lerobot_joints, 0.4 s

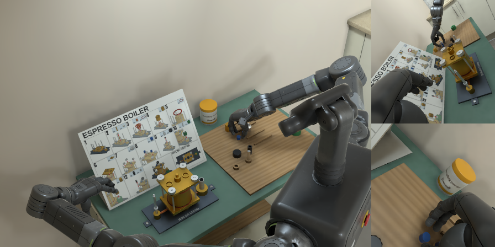R joints 93 74 -123 99 44 -35 67, 473 -446 47, 0 0 -100, 98 -21 0, 25, tips 15 27 124, 24 67 126, 6 66 125, -10 40 66, -21 39 60. L joints 78 22 -45 30 103 -99 -88, 596 193 209, -4 -28 -96, 10 95 -28, 96, tips 15 12 123, 21 -106 124, 4 -106 125, -13 -107 122, -28 -104 102. Torso joints 292. Base. Camera -147 727 1281, 45 -60 -66, -83 -56 -6
{"right_j1.pos": 93.4, "right_j2.pos": 74.3, "right_j3.pos": -122.9, "right_j4.pos": 99.0, "right_j5.pos": 44.2, "right_j6.pos": -34.8, "right_j7.pos": 67.0, "right_grip.pos": 26, "right_thumb_x.pos": 14.8, "right_thumb_y.pos": 26.9, "right_thumb_z.pos": 124.3, "right_index_x.pos": 23.6, "right_index_y.pos": 66.8, "right_index_z.pos": 125.5, "right_middle_x.pos": 6.1, "right_middle_y.pos": 66.4, "right_middle_z.pos": 125.3, "right_ring_x.pos": -10.2, "right_ring_y.pos": 40.4, "right_ring_z.pos": 65.7, "right_little_x.pos": -21.4, "right_little_y.pos": 39.0, "right_little_z.pos": 59.5, "left_j1.pos": 77.8, "left_j2.pos": 22.0, "left_j3.pos": -45.0, "left_j4.pos": 30.1, "left_j5.pos": 102.9, "left_j6.pos": -98.5, "left_j7.pos": -88.1, "left_grip.pos": 100, "left_thumb_x.pos": 15.0, "left_thumb_y.pos": 12.0, "left_thumb_z.pos": 123.1, "left_index_x.pos": 21.1, "left_index_y.pos": -105.7, "left_index_z.pos": 124.2, "left_middle_x.pos": 4.0, "left_middle_y.pos": -106.2, "left_middle_z.pos": 125.3, "left_ring_x.pos": -12.5, "left_ring_y.pos": -106.9, "left_ring_z.pos": 121.5, "left_little_x.pos": -28.1, "left_little_y.pos": -104.4, "left_little_z.pos": 102.2, "t1.pos": 292.1, "forward.pos": 0.0, "left.pos": 0.0, "turn_left.pos": 0.0}

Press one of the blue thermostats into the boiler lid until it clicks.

{"right_j1.pos": 90.6, "right_j2.pos": 73.0, "right_j3.pos": -122.5, "right_j4.pos": 97.6, "right_j5.pos": 41.2, "right_j6.pos": -33.2, "right_j7.pos": 70.2, "right_grip.pos": 26, "right_thumb_x.pos": 14.9, "right_thumb_y.pos": 26.9, "right_thumb_z.pos": 124.9, "right_index_x.pos": 24.1, "right_index_y.pos": 67.0, "right_index_z.pos": 125.6, "right_middle_x.pos": 6.0, "right_middle_y.pos": 66.9, "right_middle_z.pos": 125.6, "right_ring_x.pos": -10.2, "right_ring_y.pos": 40.4, "right_ring_z.pos": 65.8, "right_little_x.pos": -21.1, "right_little_y.pos": 39.0, "right_little_z.pos": 59.6, "left_j1.pos": 77.8, "left_j2.pos": 22.1, "left_j3.pos": -45.0, "left_j4.pos": 30.2, "left_j5.pos": 102.9, "left_j6.pos": -98.5, "left_j7.pos": -88.0, "left_grip.pos": 100, "left_thumb_x.pos": 15.0, "left_thumb_y.pos": 12.0, "left_thumb_z.pos": 123.1, "left_index_x.pos": 21.1, "left_index_y.pos": -105.7, "left_index_z.pos": 124.2, "left_middle_x.pos": 4.0, "left_middle_y.pos": -106.2, "left_middle_z.pos": 125.3, "left_ring_x.pos": -12.5, "left_ring_y.pos": -106.9, "left_ring_z.pos": 121.5, "left_little_x.pos": -28.1, "left_little_y.pos": -104.4, "left_little_z.pos": 102.2, "t1.pos": 292.1, "forward.pos": 0.0, "left.pos": 0.0, "turn_left.pos": 0.0}
